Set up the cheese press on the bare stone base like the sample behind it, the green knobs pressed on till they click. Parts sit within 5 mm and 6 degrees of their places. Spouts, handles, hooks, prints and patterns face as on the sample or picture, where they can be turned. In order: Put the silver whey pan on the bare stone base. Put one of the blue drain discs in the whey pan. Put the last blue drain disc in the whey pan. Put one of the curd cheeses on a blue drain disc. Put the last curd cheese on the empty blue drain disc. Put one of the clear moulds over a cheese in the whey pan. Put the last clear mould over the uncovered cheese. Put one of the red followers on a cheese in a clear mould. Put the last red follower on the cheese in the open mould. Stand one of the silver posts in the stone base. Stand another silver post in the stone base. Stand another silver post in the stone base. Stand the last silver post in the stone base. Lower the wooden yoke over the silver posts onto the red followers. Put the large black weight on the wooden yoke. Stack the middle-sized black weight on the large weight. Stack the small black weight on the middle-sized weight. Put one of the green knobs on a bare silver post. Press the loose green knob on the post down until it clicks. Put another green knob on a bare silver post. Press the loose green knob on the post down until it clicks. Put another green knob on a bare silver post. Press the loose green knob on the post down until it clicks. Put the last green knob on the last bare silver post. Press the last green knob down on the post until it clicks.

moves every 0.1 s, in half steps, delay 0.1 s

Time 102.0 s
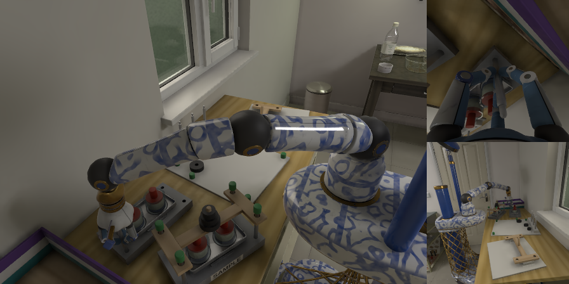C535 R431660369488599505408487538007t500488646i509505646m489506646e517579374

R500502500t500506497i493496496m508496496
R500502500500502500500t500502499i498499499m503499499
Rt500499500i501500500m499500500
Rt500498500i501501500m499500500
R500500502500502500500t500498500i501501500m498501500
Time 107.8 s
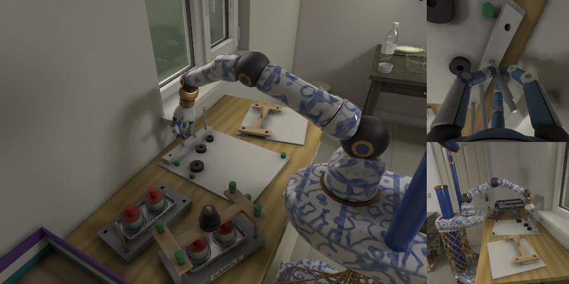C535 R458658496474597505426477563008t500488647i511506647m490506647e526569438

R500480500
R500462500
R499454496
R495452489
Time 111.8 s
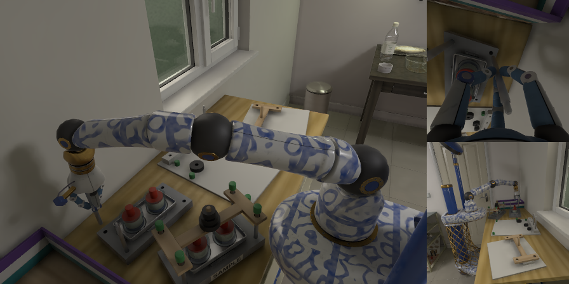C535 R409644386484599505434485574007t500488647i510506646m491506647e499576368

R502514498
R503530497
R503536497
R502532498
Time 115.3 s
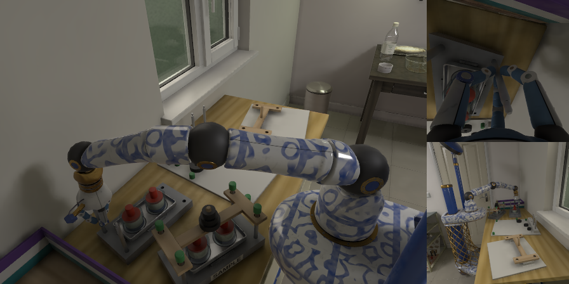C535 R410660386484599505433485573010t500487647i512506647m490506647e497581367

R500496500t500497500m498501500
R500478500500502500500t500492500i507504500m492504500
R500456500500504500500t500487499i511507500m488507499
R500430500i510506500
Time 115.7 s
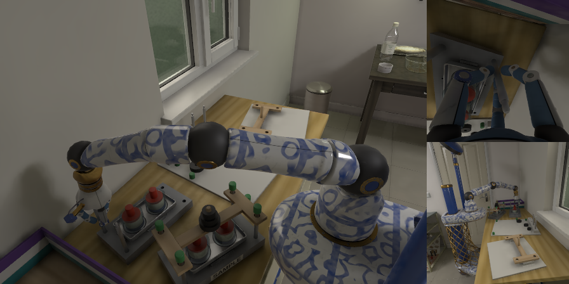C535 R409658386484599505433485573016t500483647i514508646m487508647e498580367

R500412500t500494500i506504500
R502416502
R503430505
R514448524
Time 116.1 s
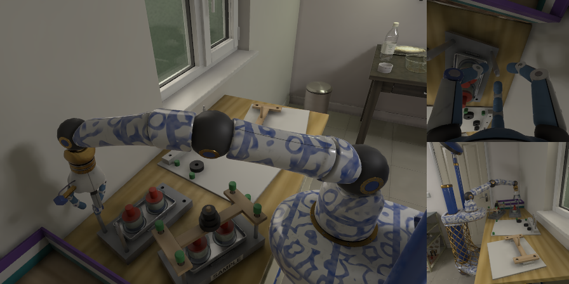C535 R410641386484599505434485574038t500473647i523513646m477514646e500574368

R527464545500496500500
R542474566502494500500
R551480581502494498500
R554486586502494498500e523456521
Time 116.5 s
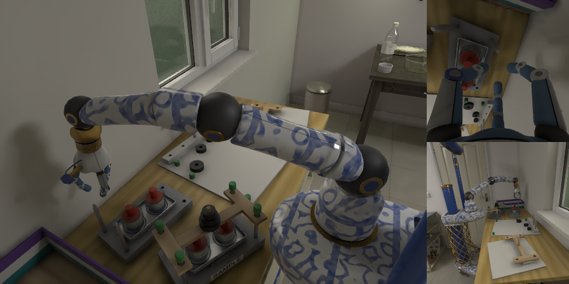C535 R415632395483598505432485572038t500473647i523514646m476514646e504564370

R553490590503494497500
R553492590503494497500
R555494590502494498500
R555496590502494498500
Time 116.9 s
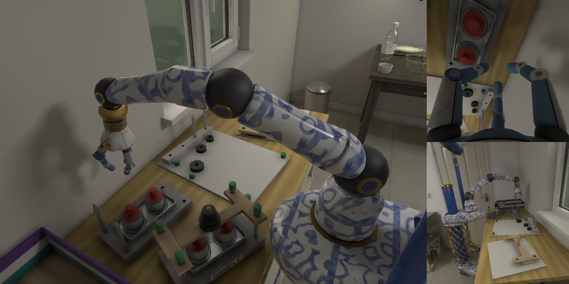C535 R427630415485599506428485568038t500473647i523514646m476514646e509556376

R555496588503494497500
R555496588503494497500
R553498590502494498500
R553500590502494500500
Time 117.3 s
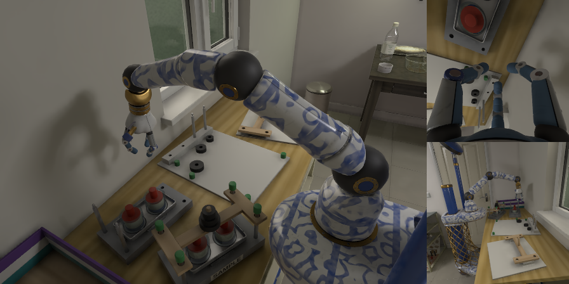C535 R440629435486599507425485564038t500473647i523514646m476514646e514551385

R555500588502494500500e513498538
R555500588503494497500
R553504588503494497500
R553506588502494500500
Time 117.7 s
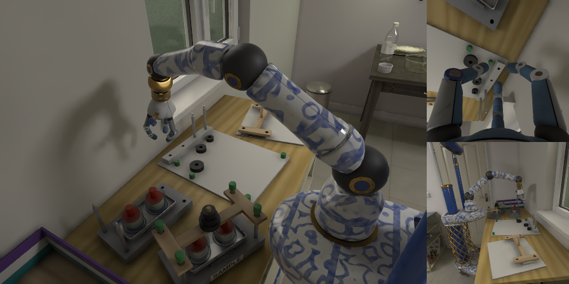C535 R452629455486599508422484560038t500473647i523514646m476514646e517550394

R550508585502496500500
R540514567502496500500
R529518547
R516510525502498500500
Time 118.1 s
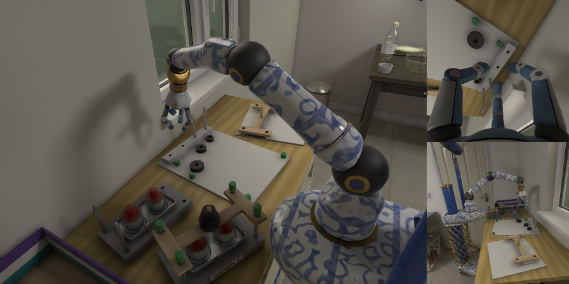C535 R463631473487599508419484557038t500473647i523514646m476514646e520553405

hold
hold
R500500498
B500499500
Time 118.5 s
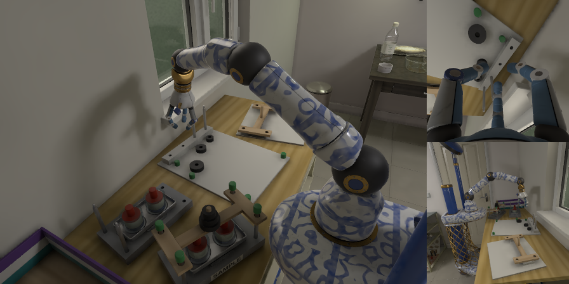C535 R465633476487599509419484556038t500473647i523514646m476514646e521554407

B500493500
B500481500
B500468500
B501459500
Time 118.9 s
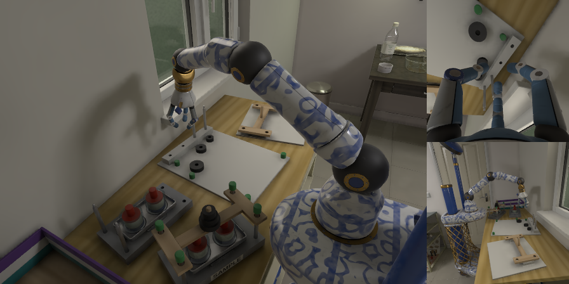C535 R466633479487599509419484556038t500473647i523514646m476514646e522554410

B501454500
B500453501
B500456501
B501464500
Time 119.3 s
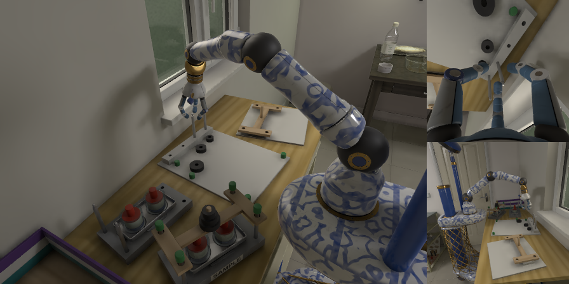C535 R475633497487599509419484556038t500473647i523514646m476514646e531554428

B501475500
B500488500
hold
hold
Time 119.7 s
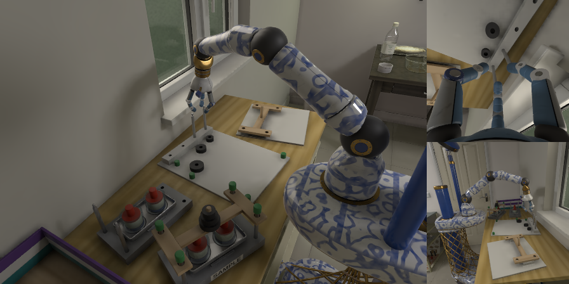C535 R480633507487599509419484556038t500473647i523514646m476514646e536554438

hold
hold
hold
hold
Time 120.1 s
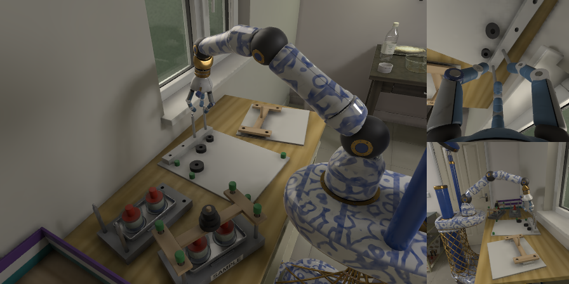C535 R480633507487599509419484556038t500473647i523514646m476514646e536554438

R487500507
R473500514
R459502519
R456504522
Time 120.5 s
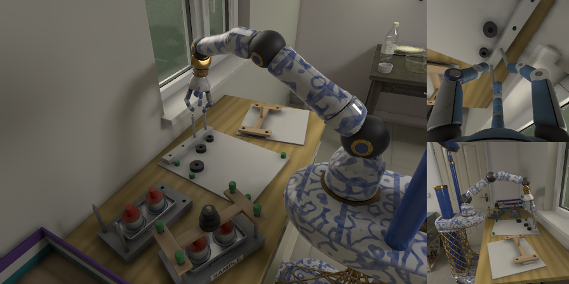C535 R477633508487599509419484556038t500473647i523514646m476514646e535557440

R467512518
R479516509
R491510504
hold
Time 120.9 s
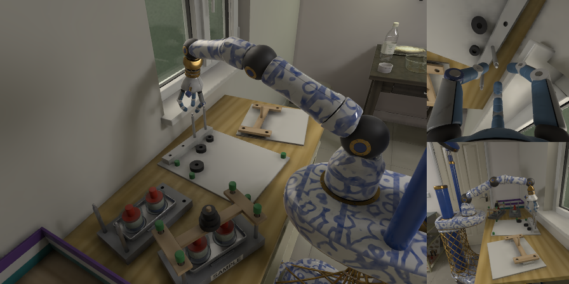C535 R470635512487599509419484556038t500473647i523514646m476514646e532568446

hold
hold
R502516500t500503500i498499500m502499500
R502534500t500506500i496497500m504498500
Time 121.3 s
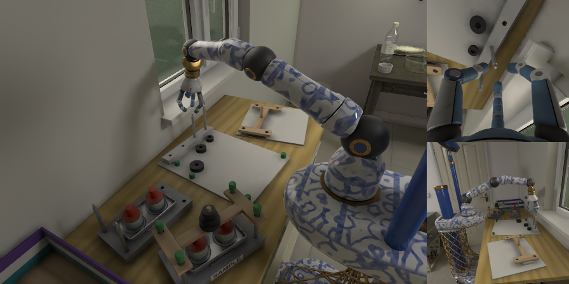C535 R470636512487599509419484556038t500473647i523514646m476514646e532568446

R502550500
R500562500t500506500i496497500m504498500
R500566500t500506500i496498500m504498500
R500562500t500506500i496498500m504497500
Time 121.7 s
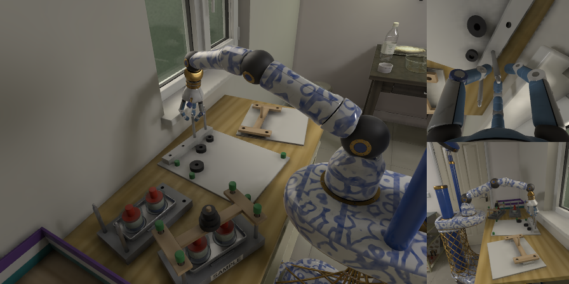C535 R470648512487599509419484556027t500480647i519511647m480512646e531571446

R502550500t500506500i496498500m504497500
R502538500t500506500i496498500m504497500
R500520500t500506500i496498500m504498500
Rt500506500i496498500m504498500
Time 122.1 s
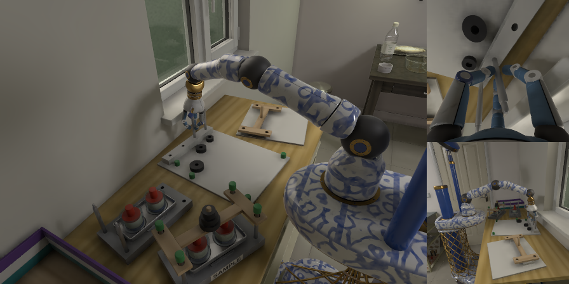C535 R470658512487599509419484556015t500487647i515508647m485509646e529575447

Rt500506500i496497500m504498500
Rt500506500i496497500m504497500
Rt500502499i498499499m502499499
Rt500505496i494497496m506497496
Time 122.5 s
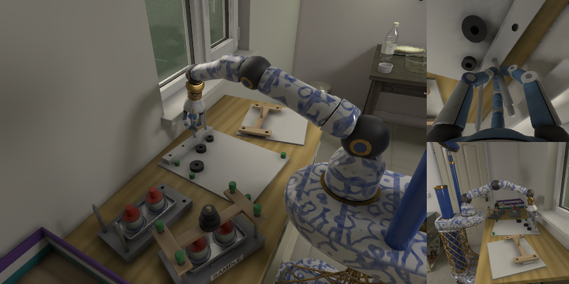C535 R470658512487599509419484556008t500492648i512507648m487507647e529575447

Rt500508495i490494494m510494494
Rt500510494i489493493m511493493
Rt500509495m511494494
hold
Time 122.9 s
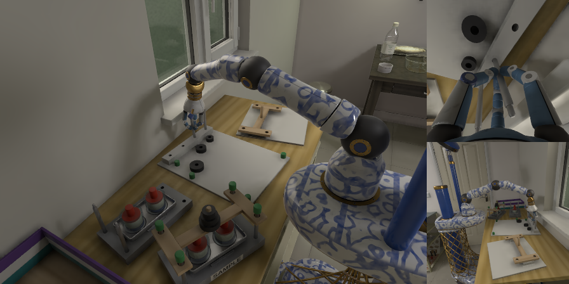C535 R470658512487599509419484556007t500492646i511506646m488507646e529575447

R500496500i490494494
R500480500
R500464500
R499454496
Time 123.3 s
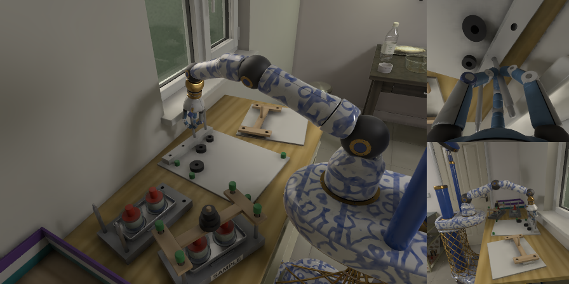C535 R470656512487599509419484556006t500493646i511506646m488507646e529574447

R497452488500504500500
R491460467500514500500
R483470444500524498500
R477480425500532498500
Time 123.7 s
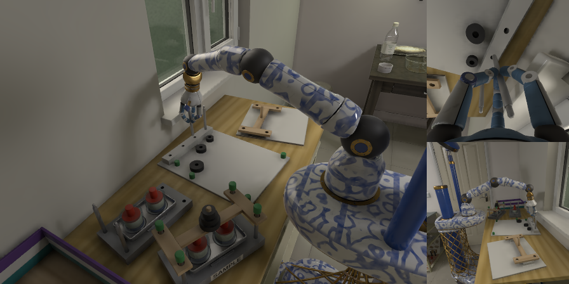C535 R468647507487599510423484562006t500493646i511506646m488507646e530569443

R475488416500536498500e478476429
R474494414498536498500e478486429
R472496412498538498500e481490435
R474500414500538498500t500508496i489495494
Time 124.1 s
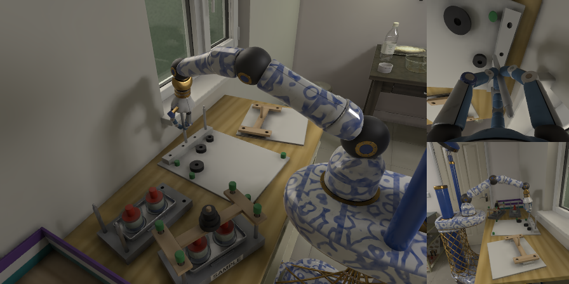C535 R462645489491599511443485581006t500493646i511506646m488507646e525563429

R474502414500536498500
R472502412498536498500
R472502412498538498500
R474504412498538498500
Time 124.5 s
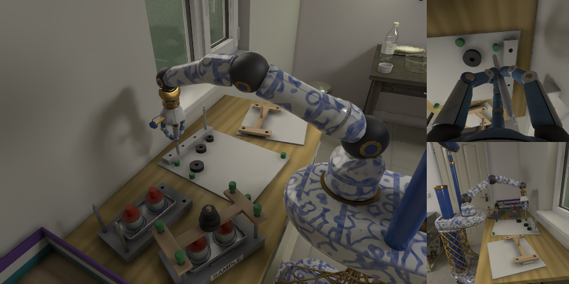C535 R456645469495599512468487594006t500493646i511506646m488507646e522562415

R474506414498538498500
R474508414498538500500
R472508414498536500500
R475512416498536500500
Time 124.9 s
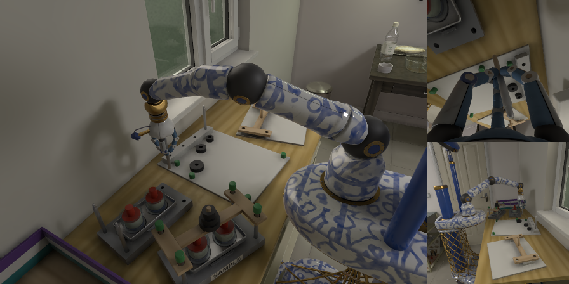C535 R450647450499599511496489599006t500493646i511506646m488507646e519565404

R476516421498534500500
R482518438498526500500
R487518460498518500500
R494512481
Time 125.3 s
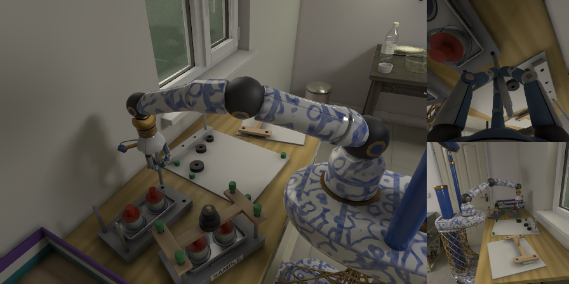C535 R446651434502599510518490598006t500493646i511506646m488507646e517569396

hold
hold
hold
R502500500504500499500
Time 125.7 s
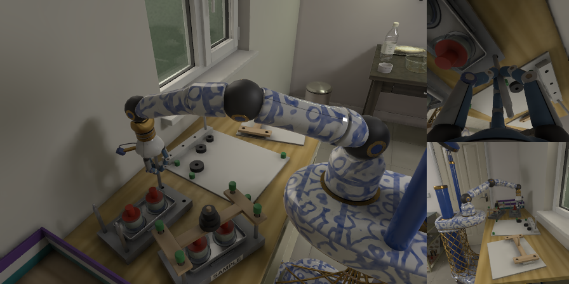C535 R445652433502600509521490597006t500493646i511506646m488507646e516571396

R503502497510500500500
R503504497514500499500
R502504498512500499500
R502506498506500499500e498510484
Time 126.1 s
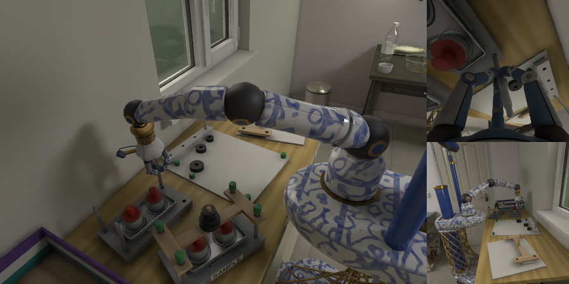C535 R445653432503599517520483596006t500493646i511506646m488507646e517571392

R502508502
R500508500
R500508500
R500508500
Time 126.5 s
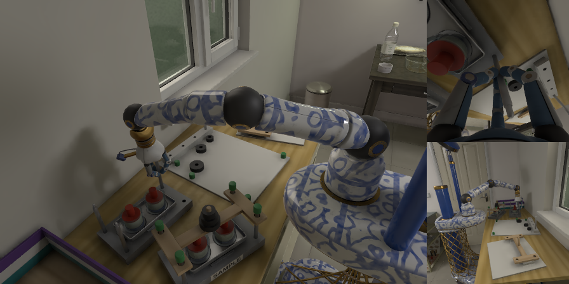C535 R446655432503598518520482596006t500493646i511506646m488507646e516573390

R500510500
R500510500
R502508500
R502508500
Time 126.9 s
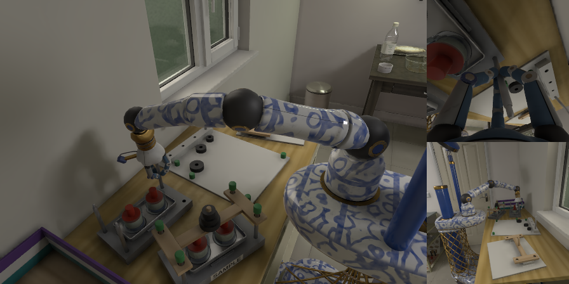C535 R446657432503598518520482596006t500493646i511506646m488507646e516574390

R500510500
R500510500
R500508500
R500506500m512495494
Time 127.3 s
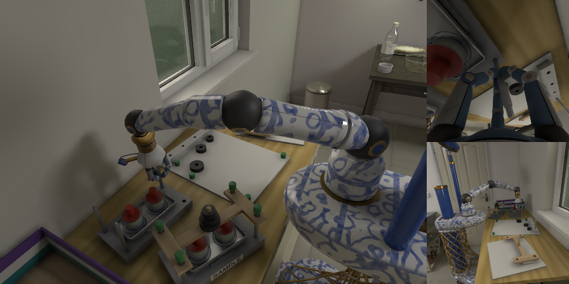C535 R446659432503598518520482596006t500493646i511506646m488507646e515575390

hold
hold
Rt500506497i492496496m509496496
R500500500500498500500t500502499i497499499m503499499
Rt500499500i501500500m499500500
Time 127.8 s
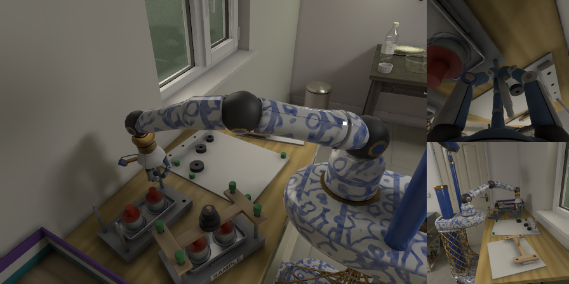C535 R446660432503598518520482596006t500493646i511507646m488507646e515576390

Rt500498500i501501500m499501500
R500500500500498500500t500498500i502501500m498501500
R500496500t500498500
R500480500500502500500t500493500i505503500m495503500
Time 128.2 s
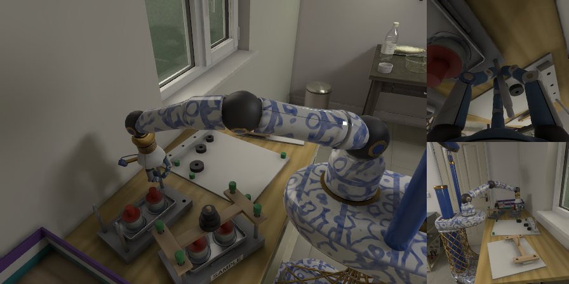C535 R445660432503598518519482596011t500491647i513508647m486508647e515575390

R500458500t500486500i509505500m491505500
R500430500500502500500t500485500i511506500m489506500
R500412500t500489500i507504500m493504500
R500416502m497501500
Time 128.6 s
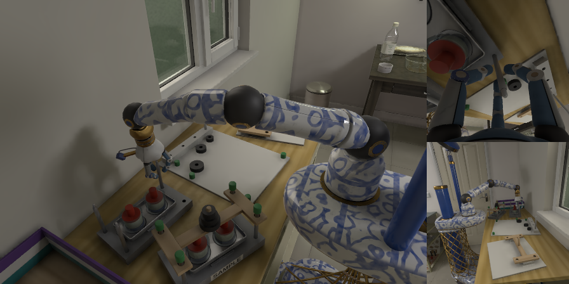C535 R445651432503598518520482596030t500478647i520512646m479512646e517571391

R504430507500498500500
R510450524500494500500
R517466547500488498500
R527476572500480498500
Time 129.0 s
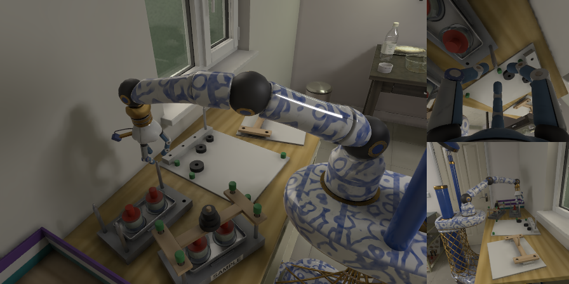C535 R447635434502598518518482597038t500473647i523513646m476513646e520564393

R533482589498476500500e513472532
R536488596498474500500
R537492598500474500500
R537496598500474500500
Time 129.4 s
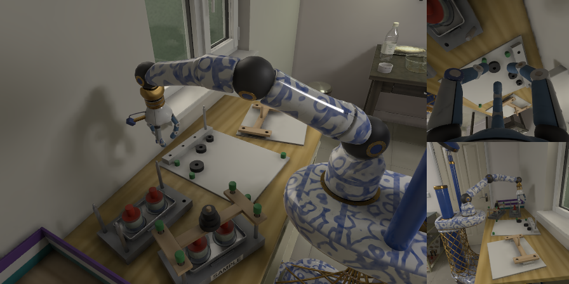C535 R453631453499598518501482598038t500473647i523514646m476513646e522559400

R537496598500474500500
R537498598500472500500
R537500598500472498500
R536500596500474498500
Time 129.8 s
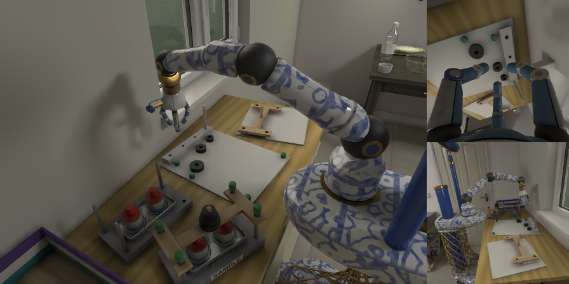C535 R461630475496598517481483597038t500473647i523514646m476513646e526555413

R536502596498474500500
R537502598498474500500
R537502598500474500500
R535504599500474500500
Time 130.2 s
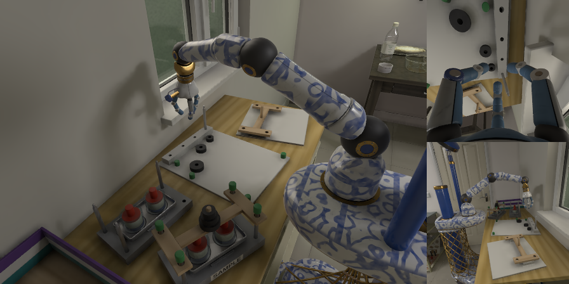C535 R470631496494599515461484591038t500473647i523514646m476513646e529558429

R534506597500474500500
R534510595500474502500
R533512589500476502500
R526516568500482500500
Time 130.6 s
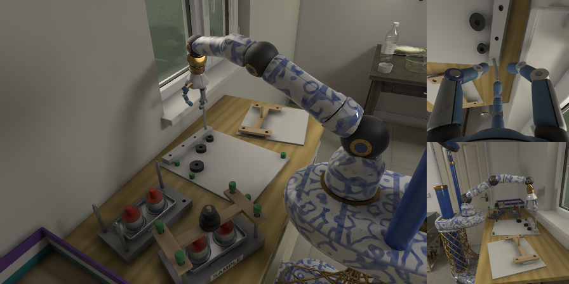C535 R478632518491599513444484581038t500473647i523514646m476513646e533565446

R516518544500488500500
R506510519
hold
hold
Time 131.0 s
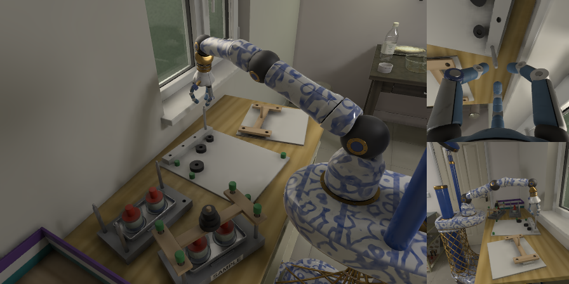C535 R482635529490599512436484575038t500473647i523514646m476513646e537574456

hold
hold
hold
R498500498
hold
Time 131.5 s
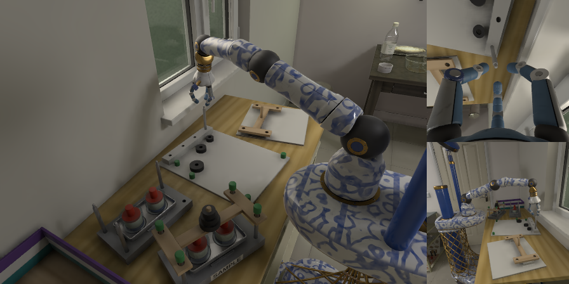C535 R482635529490599512436484575038t500473647i523514646m476513646e537574456

R500500500
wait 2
R502516500t500505500i496498500m504498500
R504534499
R502550498t500505500i496498500m504498500e488508492
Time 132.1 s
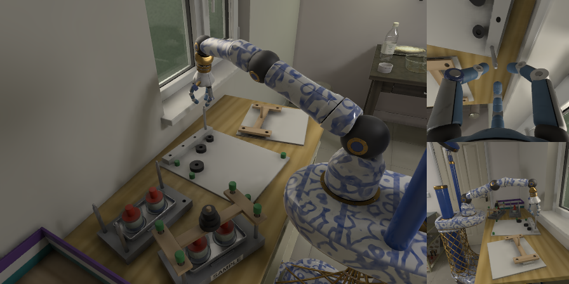C535 R482637528490599512436484575037t500474647i523513646m477513646e537574456

R500560498t500505500i496497500m504498500e486516493
R500564500t500505500i496497500m504498500
R502564502t500505500i496497500m504498500
R502552500t500505500i496498500m504498500
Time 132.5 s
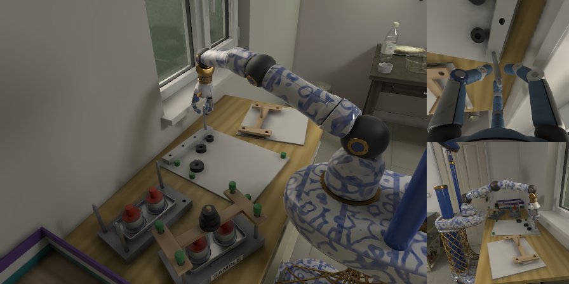C535 R482650528490599512436484575025t500481647i518510647m481510647e534577455

R500538498t500505500i496498500m504498500
R498518498t500505500i496498500m504498500
R500506500t500505500i496497500m504498500
Rt500505500i495497500m504497500
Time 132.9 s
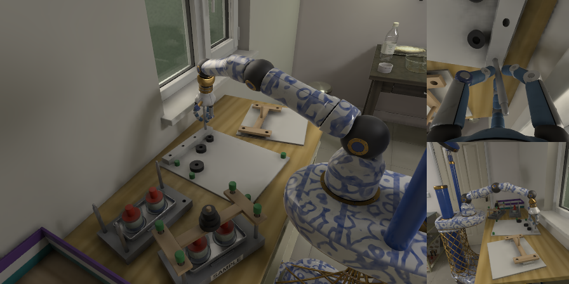C535 R482658528490599512436484575014t500487647i514508647m486508647e533580455

Rt500505500i495497500m504497500
Rt500502499i497499499m502499499
Rt500505497i494497496m507497496
R500500500t500508495i490494493m511494493
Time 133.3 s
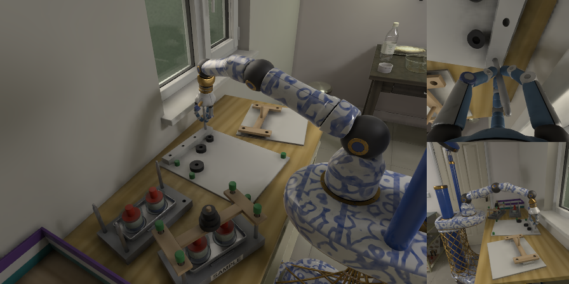C535 R482658528490599512436484575009t500490648i511506648m487507648e533580455

Ri489493493m512494493
hold
Ri490494494m511494494
R500496500
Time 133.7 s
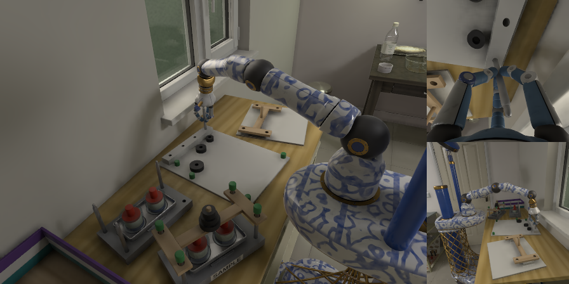C535 R482658528490599512436484575007t500491646i511506646m488507646e533580455

R500480500
R500464498
R501454494500498500500
R499452488500496500500
